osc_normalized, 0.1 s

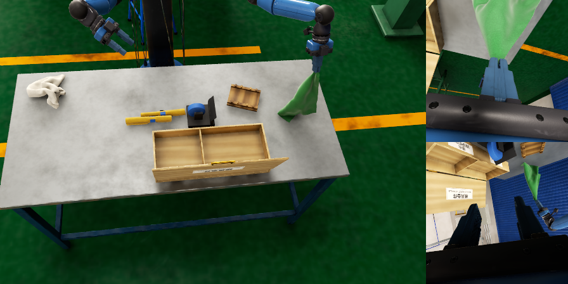R 456 -167 1177, 48 72 -50, -83 55 0, 51. L 647 599 1166, 41 4 -91, -7 100 1, 2. Base. Camera 1534 -88 2312, -46 15 -88, 18 98 8

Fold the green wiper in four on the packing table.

[-0.010, 0.013, -0.075, -0.002, -0.002, 0.022, -0.09, 0.000, -0.032, 0.114, 0.006, -0.068, 0.040, 1.00, 0.000, 0.000, 0.000]
